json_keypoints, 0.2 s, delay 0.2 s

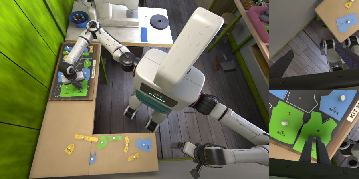R 262 -519 53, 0 0 -100, -77 63 0, 12. L 300 279 200, 0 0 -100, 0 -100 0, 128. Base. Camera 440 -27 958, -39 -14 -91, -51 86 9
{"right": {"points": [262.3, -519.5, 172.6, 274.6, -529.4, 52.6, 249.6, -508.9, 52.7]}, "left": {"points": [300.4, 279.5, 319.9, 300.5, 205.5, 199.9, 300.5, 353.5, 199.9]}, "base": [0.0, 0.0, 0.000]}

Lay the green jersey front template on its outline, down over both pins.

{"right": {"points": [262.7, -519.6, 159.8, 273.6, -528.4, 39.8, 251.5, -510.3, 39.8]}, "base": [0.0, 0.1, 0.000]}
